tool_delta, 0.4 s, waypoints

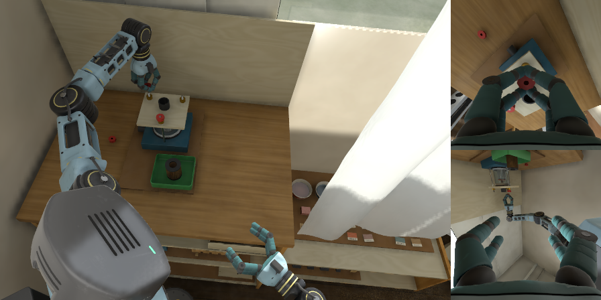R 93 832 274, -71 0 70, -70 0 -71, 80, tips 19 -48 131, 19 48 131, -19 48 131, -19 -48 131. L -237 814 829, 0 100 0, 69 0 73, 0, tips 20 2 130, 19 -5 130, -19 -5 129, -19 6 130. Base. Camera 1052, 4 82 57, 100 -5 0

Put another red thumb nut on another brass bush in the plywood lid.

R500500500500500500500t500500500i500500500m500500500r500499500 L501499527t499494497i500510495m500508496r500489495 B500500500
